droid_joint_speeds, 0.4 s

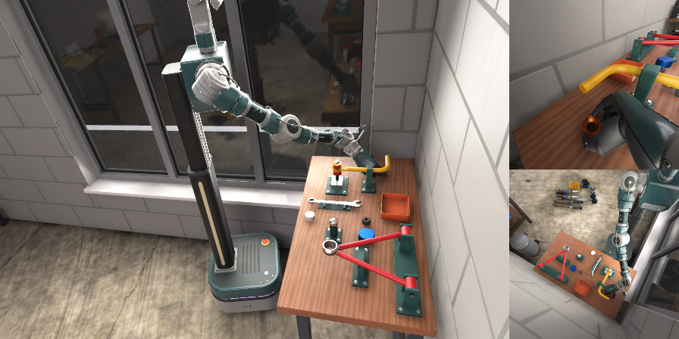R joints 44 -6 -54 26 -25 -59 155, 707 -69 14, 64 10 -76, 16 -99 0, 27, tips 15 17 125, 15 74 126, 6 44 75, -10 40 66, -21 39 60. Torso joints 844. Base. Camera 287 -1335 1010, -8 81 -58, 99 0 -14

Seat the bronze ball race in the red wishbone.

[0.00, 0.00, -0.01, -0.01, 0.01, 0.00, 0.00, 0.93, 0.000, 0.013, -0.001, 0.000, -0.018, -0.001, 0.000, 0.000, 0.000, 0.000, 0.000, 0.000, 0.000, 0.000, 0.000, 0.000, 0.000, 0.000, 0.000]
